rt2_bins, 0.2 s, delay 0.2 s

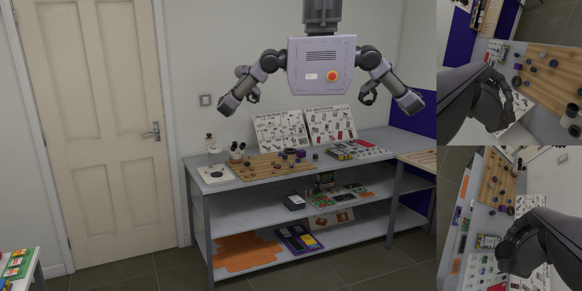R 460 -355 1212, 34 -25 -91, 10 97 -23, 33, tips 14 21 124, 22 69 125, 5 70 125, -12 43 55, -28 40 51. L 459 350 1212, 34 25 -90, -10 97 23, 0, tips 15 -40 108, 21 -50 109, 5 -44 68, -12 -41 61, -27 -38 55. Base. Camera -1581 172 1639, 93 19 -33, 18 -98 -5

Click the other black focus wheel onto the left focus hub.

0 128 128 128 128 128 128 207 128 128 128 128 128 128 128 128 128 128 128 128 128 128 128 128 128 128 128 128 128 64 128 156 132 131 103 129 128 84 159 128 129 131 128 129 130 128 128 128
